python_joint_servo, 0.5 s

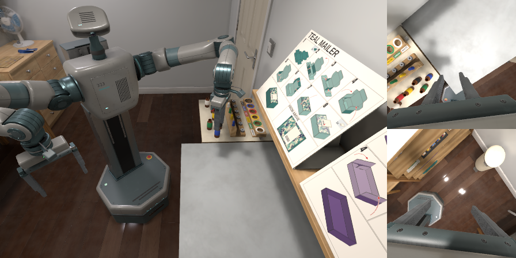R joints -24 120 31 127 -66 76 -132, 436 -373 235, 0 0 -100, 0 -100 0, 128. L joints 109 46 -98 103 103 -92 77, 596 265 222, 1 0 -100, 36 -93 0, 48. Torso joints 647. Base. Camera 1061 -334 856, -55 51 -66, 68 73 0
right.servo_j([-0.423, 2.100, 0.541, 2.217, -1.147, 1.331, -2.296])
right.gripper.move(0.128)
left.servo_j([1.901, 0.806, -1.719, 1.795, 1.801, -1.602, 1.350])
left.gripper.move(0.048)
torso.move(0.647)
base.move(0.000, 0.000, 0.000)

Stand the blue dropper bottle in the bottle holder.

right.servo_j([-0.424, 2.101, 0.541, 2.216, -1.147, 1.330, -2.296])
left.servo_j([1.831, 1.093, -1.784, 2.039, 1.678, -1.530, 1.670])
